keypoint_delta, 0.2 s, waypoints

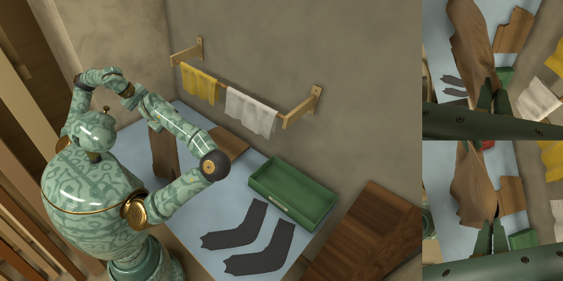R -183 675 773, 10 85 52, 64 -45 62, 5. L -282 677 873, 52 85 10, 63 -46 63, 6. Base. Camera 1158, -2 70 71, 100 2 0

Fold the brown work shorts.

R509500481497501497491507491 L508499482493507491499501496 B500500500
